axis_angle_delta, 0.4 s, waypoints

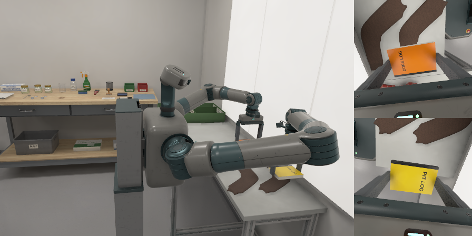R 588 -143 980, 0 0 -100, 100 0 0, 124. L 567 186 978, 0 1 -100, -100 0 0, 124. Base. Camera -121 -999 1536, 20 93 -31, 98 -20 4

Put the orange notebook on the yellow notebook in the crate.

right position: 0.1 -0.2 -0.1; gripper: 11.2
left position: 0.1 -0.2 0.0; gripper: 11.2
base: -0.8 0.9 0.0
